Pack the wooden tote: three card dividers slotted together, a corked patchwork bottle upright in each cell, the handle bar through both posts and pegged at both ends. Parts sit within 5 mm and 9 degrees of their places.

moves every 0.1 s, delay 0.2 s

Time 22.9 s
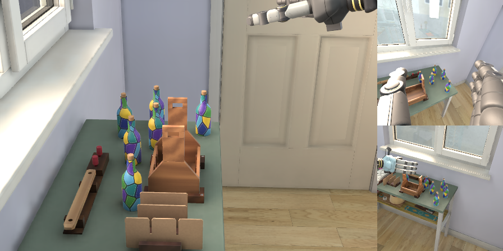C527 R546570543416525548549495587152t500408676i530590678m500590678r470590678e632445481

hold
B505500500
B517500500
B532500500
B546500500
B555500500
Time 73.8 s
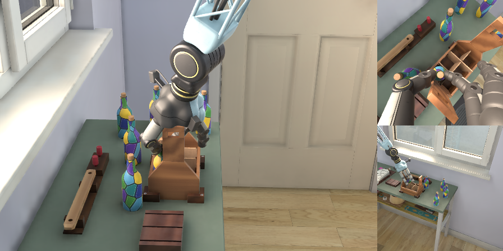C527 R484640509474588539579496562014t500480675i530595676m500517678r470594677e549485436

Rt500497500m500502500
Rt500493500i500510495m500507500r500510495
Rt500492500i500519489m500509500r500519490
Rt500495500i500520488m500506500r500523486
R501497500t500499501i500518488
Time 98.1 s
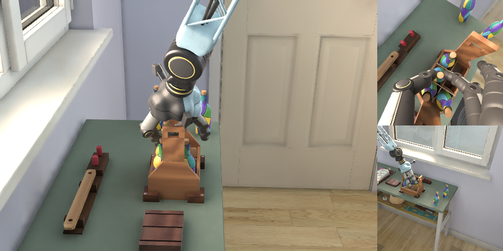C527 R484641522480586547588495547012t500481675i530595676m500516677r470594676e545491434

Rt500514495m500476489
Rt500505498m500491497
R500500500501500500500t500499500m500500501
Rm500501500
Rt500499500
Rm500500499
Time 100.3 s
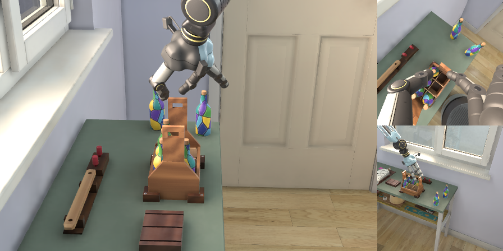C527 R490617539475587544583495556031t500472675i530625657m500526678r470625657e558470450

R486512553499498500500e488514550
R486514553500498500500e489516552
R486515554500498501500e490518553
R487516554500498501500
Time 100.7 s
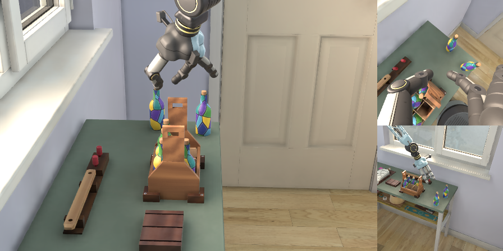C527 R484620561474587542581496559031t500472675i530625657m500526678r470625657e554473471

R487516554
R488517553500499501500
R489515549500499501500
R492512541500499501500
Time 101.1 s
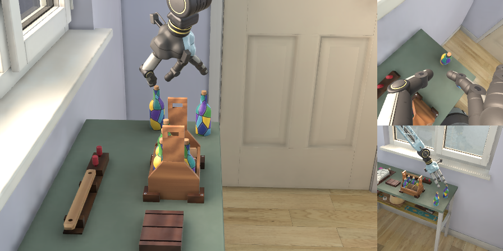C527 R478626583473587542579496561031t500472675i530625657m500526678r470625657e550481491

R494508529500499501500
R497505514
hold
hold
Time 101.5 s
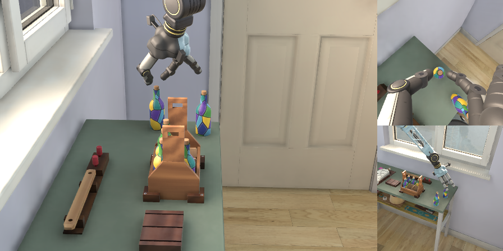C527 R475631599472587541579496562031t500472675i530625657m500526678r470625657e549490506

hold
hold
R500507500
R499515500
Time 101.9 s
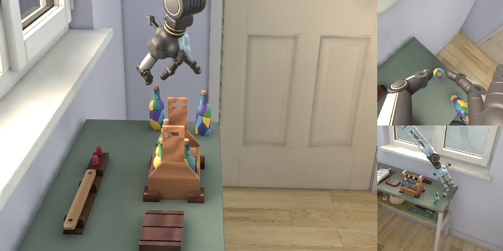C527 R475631599471586541579496562031t500472675i530625657m500526678r470625657e549490508

R499521500
R500521500m500499500
R501518499t500504500m500495500
R501515500
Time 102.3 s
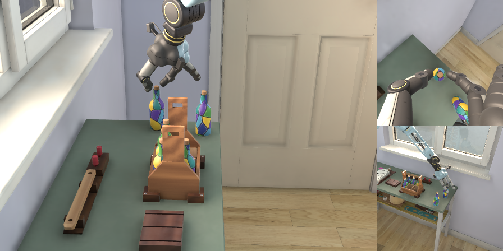C527 R475637599472587541579496562031t500472675i530625657m500526678r470625657e547494509

R500508500m500495500
Rt500504500m500495500
Rm500495500
Rt500504500m500495500
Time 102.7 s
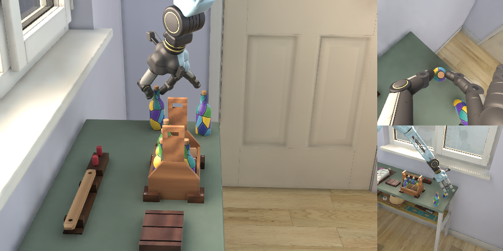C527 R475642599471586541579496562022t500475675i530625657m500521678r470625657e545497510

Rt500504501m500495500
Rt500499501m500499500
Rt500506498i500498502m500488495r500497503
R500499500t500514494i500494505m500476489r500493506
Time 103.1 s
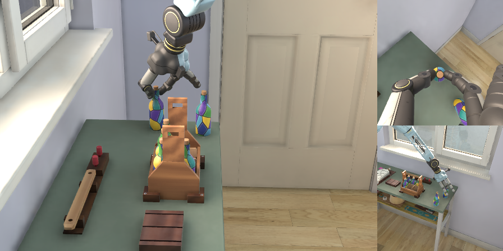C527 R475642599471586541579496562015t500479676i530625657m500517679r470625657e545497510

R500492500t500520491i500491508m500470484r500493506
R501484500i500492507r500492506
R504482496t500520492i500492506m500470485r500492506
R510484490i500492506r500492506
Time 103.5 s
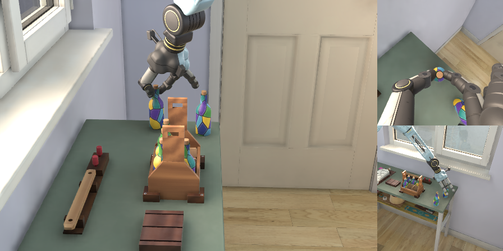C527 R475640599471586541579496562012t500480675i530618663m500515677r470618662e546497510

R518484479r500492505
R525480470i500498501r500492505
R530479462r500492505
R532479460r500492505
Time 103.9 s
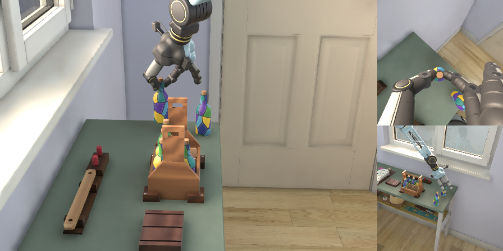C527 R480633593471586541579497562012t500480675i530609670m500515677r470608669e549489506

R532480458i500497502r500493504
R531480457i500495503r500496502
R529481455
R527483453
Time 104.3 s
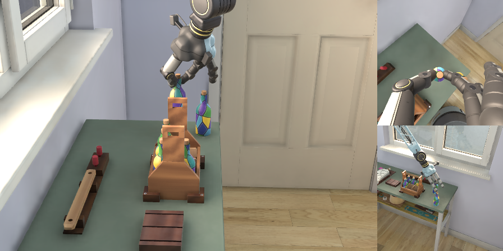C527 R493625577471586542579497562012t500480675i530606671m500515677r470599675e557475496

R525484452i500498501r500498500
R521487450
R514490450i500498501r500497501
R508493452
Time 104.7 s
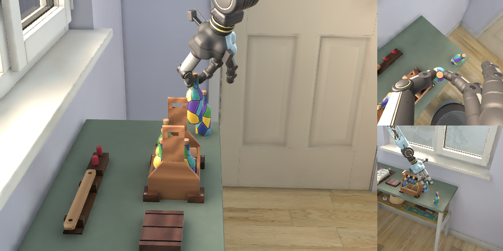C527 R504618558471586541578497562012t500480675i530602673m500515677r470597675e565464481

R498498456
R488503463
R479508475
R475510489
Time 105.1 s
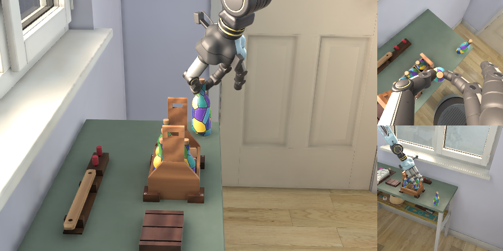C527 R506616538471586541579497562011t500480675i530601674m500515677r470595676e568459463

R482508498
R492504500
R499500500
hold
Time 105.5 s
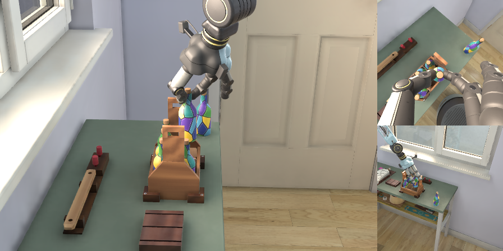C527 R498619534472587541579496562011t500480675i530601674m500515677r470595676e562465455

hold
hold
R501503503
R501509505
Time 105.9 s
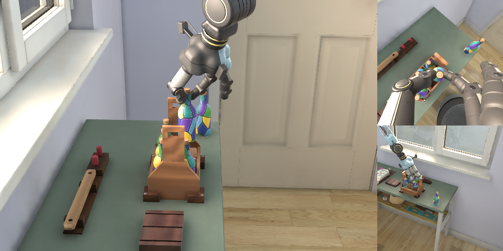C527 R498619534471586541579497562011t500480675i530601674m500515677r470595676e562465455

R500517505
R500523502
R501528500
R501530500e483518513
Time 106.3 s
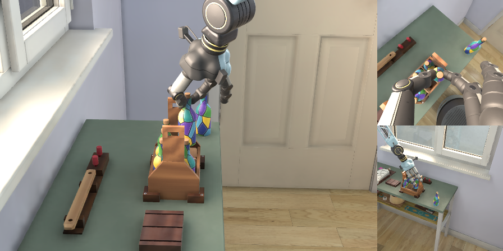C527 R498624536472586541579496562011t500480675i530601674m500515677r470595676e560467458

R500530500e483518511
R500527499499500500500e484517510
R500519500e489512509
R501512500e493508506
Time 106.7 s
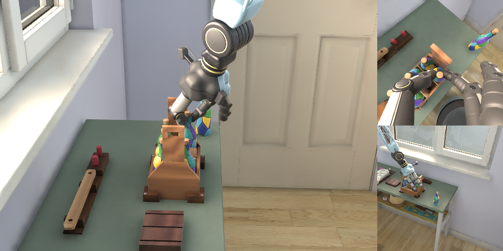C527 R498636536472586541579496562012t500480675i530601674m500515677r470595676e553474463

R500505500e498503503
Re499501502
hold
hold
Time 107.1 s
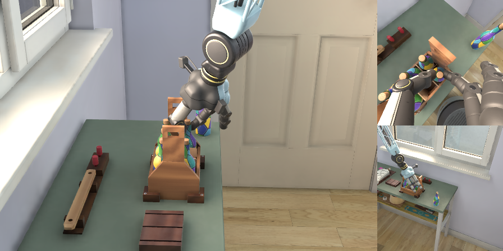C527 R498641535471587541579497562011t500480675i530601674m500515677r470595676e550478465

Rt500515494i500499500m500477490
R500500500501500500500t500505498m500492497
Rt500499500i500501500m500500501
Rm500501500
Rt500499500
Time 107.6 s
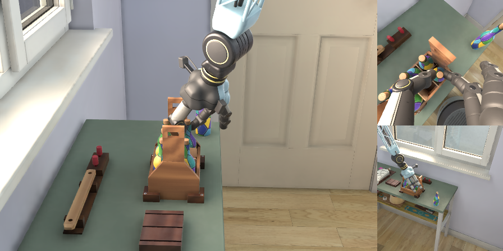C527 R498641536471586541579497562012t500480675i530600674m500515678r470595676e549478464

Ri500499500m500500499
Rt500497500m500502500
Rt500492500i500508495m500509500r500510495
Rt500492500i500515491m500510500r500517491
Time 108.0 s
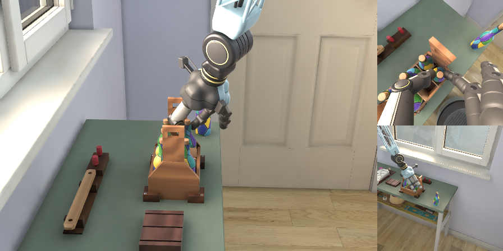C527 R498641535471586542579496562016t500478675i530601674m500517678r470595676e549478464

Rt500495500i500515490m500506500r500517490
R500497500t500499500i500511492r500516489
R500488500t500501500i500509492r500514490
R501479500499500500500i500508493r500511492
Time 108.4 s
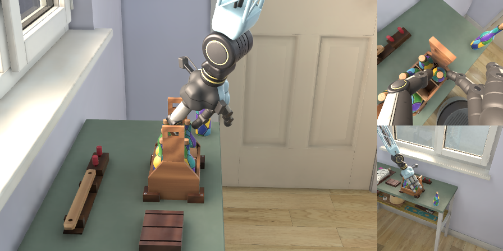C527 R498641536471586542579496562032t500471675i530613666m500526678r470609669e549478464

R504474501r500506495
R510474504499500499500
R522475511r500502498
R529478521498500499500
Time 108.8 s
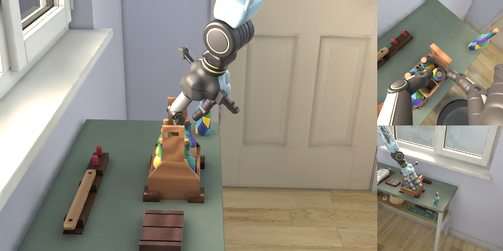C527 R499634536471587541579497562031t500472675i530623658m500526678r470624658e554473463

R528486534498500499500
R520494543498500498500
R511502546
R504504549
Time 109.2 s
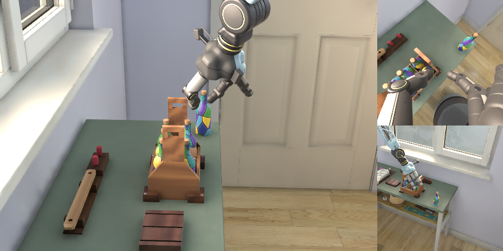C527 R509625544472588540579497562031t500472675i530624657m500526678r470623659e563464472

R500507553
R497509554499500500500
R496510554
R496509553
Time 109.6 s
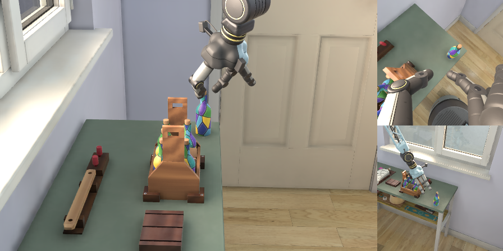C527 R511626564474589539578496562031t500472675i530624657m500526678r470623659e565465491

R497507545
R498505534
R499502519
R500501507
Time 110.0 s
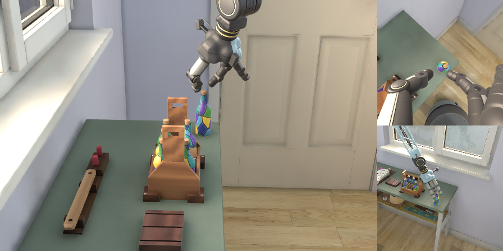C527 R510630585475589538578496562031t500472675i530624657m500526678r470623659e566472509

hold
hold
R500507500
R500514501500501499500
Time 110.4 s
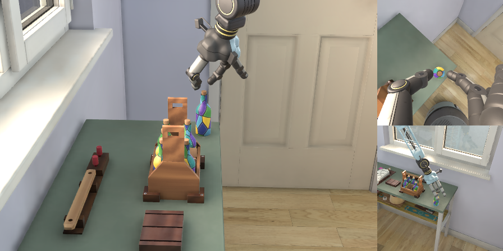C527 R510631590474589538578497562031t500472675i530624657m500526678r470623659e567473513

R500520501
R500521500t500501500m500499500r500502498
R501519499t500504500m500495500
R501514500
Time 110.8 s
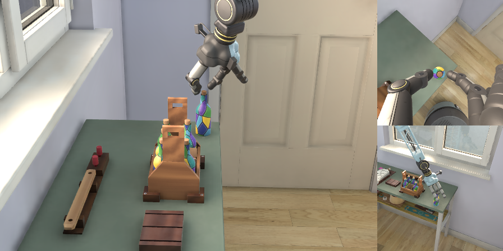C527 R510636590475589538579496561031t500472675i530624657m500526678r470623659e564476514

R500508499t500504500m500495500
Rt500504500m500495500
Rt500504500m500495500
Rt500504500m500495500
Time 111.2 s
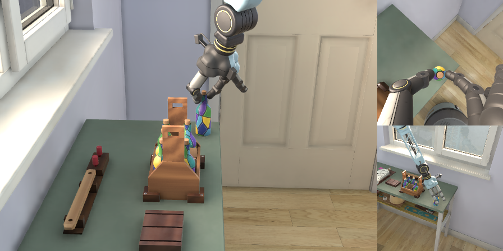C527 R510642590475589538579496561023t500475675i530624657m500521678r470622659e561481517

Rt500504500m500495500
Rt500503499m500493497r500502498
R500500500t500510496i500494505m500482492r500499501
R500499500t500518492i500493506m500472485r500495504
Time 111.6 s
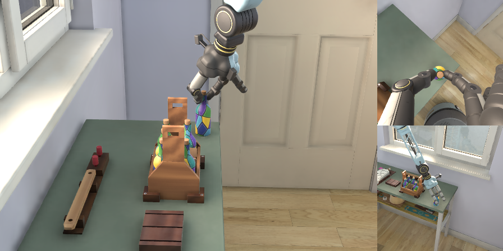C527 R510642590475589538579496561015t500479676i530624657m500517679r470622659e561480517

R500491500t500520491i500492506m500471485r500492506
R500483499i500492506m500471486r500492506
R500481493500501500500i500492506r500492506
R501485485500503500500i500492505r500492505
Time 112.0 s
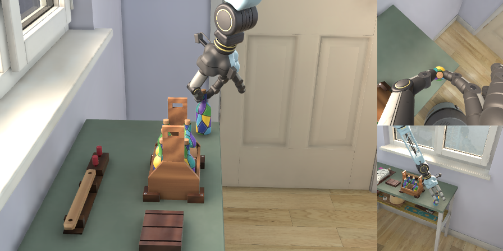C527 R510640590475589538579496561012t500480675i530616664m500515677r470615665e562480516

R501486473500505500500i500492505r500493505
R503485463500507500500i500492505r500495503
R503483459500507500500i500492505r500496502
R503484459500506500500i500492504r500499500
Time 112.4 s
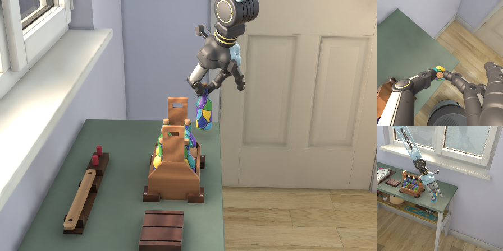C527 R510634582477589539582497557012t500480675i530607670m500515677r470607671e562474508

R502485460500506499500i500494503r500498501
R502484459501506499500i500496502r500496502
R501484456501505499500i500496502e501491445
R502484457500505500500e505490450
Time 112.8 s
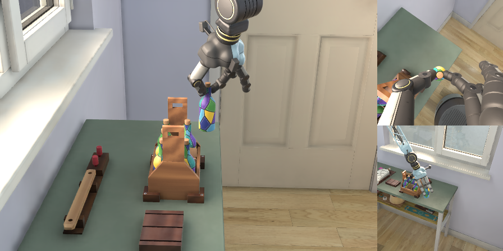C527 R512627565480589541587497550012t500480675i530598675m500515677r470603673e560469487

R502483456500505500500r500497501e508490448
R500482453500504500500e509492445
R497486457500504499500r500497501e507498449
R494488461500504499500r500497501e506500450
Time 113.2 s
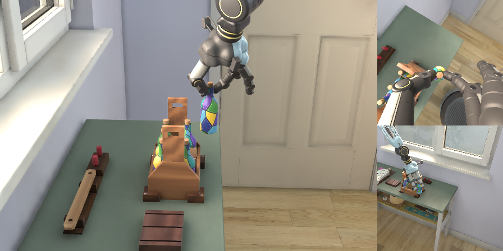C527 R512620548482589542590497544012t500480675i530595676m500515677r470598675e562465467

R490490460500504499500e505504451
R481496459500505500500e498512452
R471502463500507500500e491521455
R467508475501506499500e485525467
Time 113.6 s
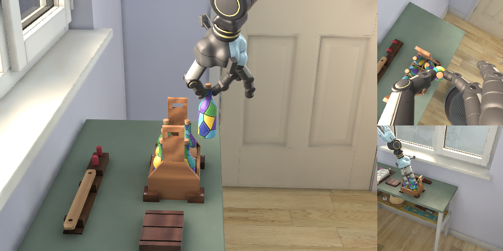C527 R509616531485589543592497539012t500480675i530595676m500515677r470595676e565464446

R471510486501505500500e484523480
R484508495e489514492
Re496504499
hold
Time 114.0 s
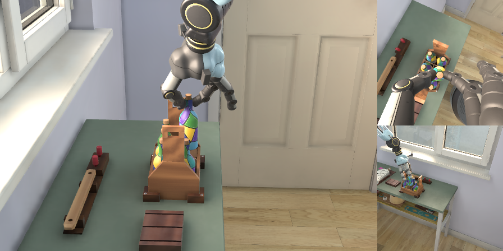C527 R497619522489589545595497531012t500480675i530595677m500515677r470595676e560473432

hold
R501505501499500500500
R502510502498500500500
R502518502
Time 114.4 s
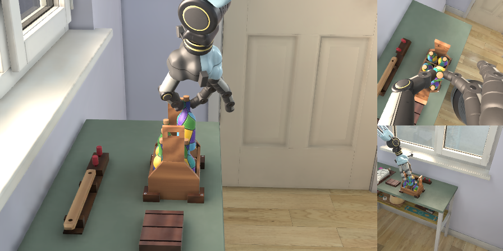C527 R497619521488589544595497531012t500480675i530595677m500515677r470595676e559474432

R500523501
R500528500
R500530499
R501529500
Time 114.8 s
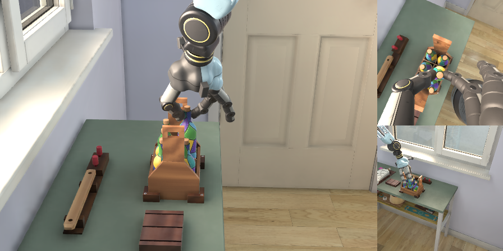C527 R497627522489590543595497531012t500480675i530595677m500515677r470595676e556477435

R500525500
R500518500
R501512500
hold
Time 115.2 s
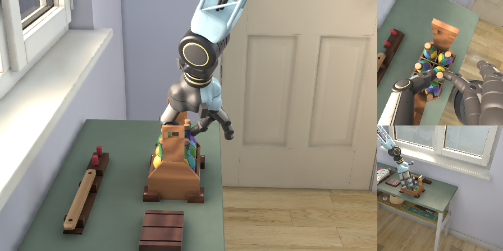C527 R497639522489589543595497531012t500480675i530595677m500515677r470595676e549484436

hold
hold
hold
R500500500t500510496m500485494
R500500500501500500500t500500499m500499500
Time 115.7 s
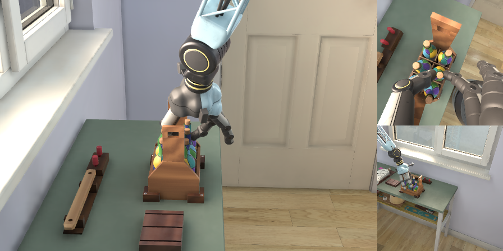C527 R498641522488590543595497531012t500480675i530595677m500515677r470595676e547486437

Rt500499500m500501500
hold
Rt500499500
Rm500500499
Rt500495500i500502499m500505500r500502499
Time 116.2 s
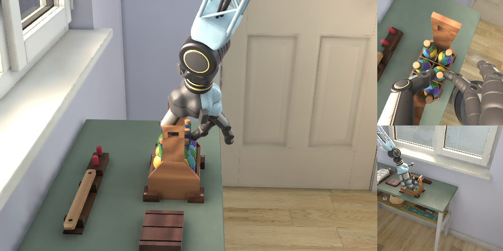C527 R498640522488589544595497531016t500478675i530595677m500517678r470595676e547487436

Rt500493500i500516491m500509500r500515492
Ri500519489r500517491
R500498500t500497501i500519488m500505501r500516490
R500490500t500500501i500515489r500515489
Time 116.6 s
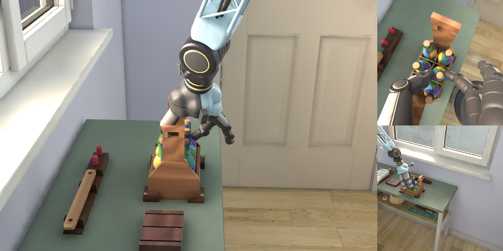C527 R498641522488589544595497531024t500474675i530599674m500521677r470599674e547487436

R500481500499500500500t500499501i500511491m500502501r500512490
R499477498t500499500i500507494r500509493
R496478496500502501500i500504497m500501500
R490477488500505501500
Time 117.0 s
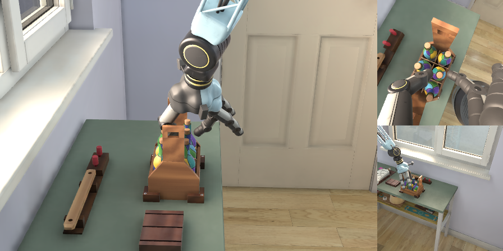C527 R498637522488589543595497531032t500471676i530621660m500527678r470620661e549484436

R483473479500507501500
R477470472501509502500
R472470466501511502500e512509457
R468475462501512503500e509514460
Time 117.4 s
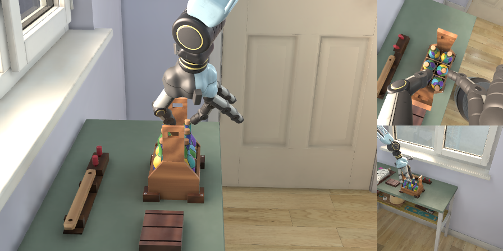C527 R494627517490590543597499526034t500470676i530625657m500527678r470624657e555481429

R466481462501511502500r500501500e504521462
R464493462501509502500e498535459
R462504461501507502500e492541464
R461518466501505502500
